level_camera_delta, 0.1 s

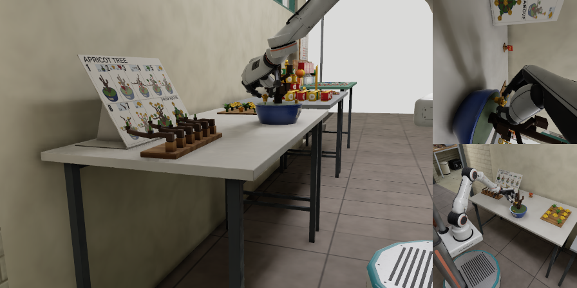R 184 86 1446, 37 58 72, -90 3 44, 14, tips 21 41 176, 22 89 178, 9 64 89, -14 61 79, -31 59 72. Base. Camera 945, 0 19 98, 100 2 0

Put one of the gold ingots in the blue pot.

R501509500500501500486t500510497i501492498m500500500r500500500l501500500
